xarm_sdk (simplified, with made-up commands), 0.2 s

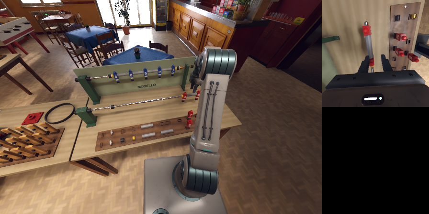R 621 -163 219, 0 0 -100, -99 -13 0, 34. Base. Camera 1 144 765, 65 -6 -76, -9 -100 0
arm.set_servo_cartesian([621.4, -162.8, 219.0, 179.9, 0.0, -82.4])
arm.set_gripper_position(265)
base.move(0.0, 0.0, 0.0)

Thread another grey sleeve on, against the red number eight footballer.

arm.set_servo_cartesian([586.9, -126.0, 203.1, 179.8, 0.3, -82.4])
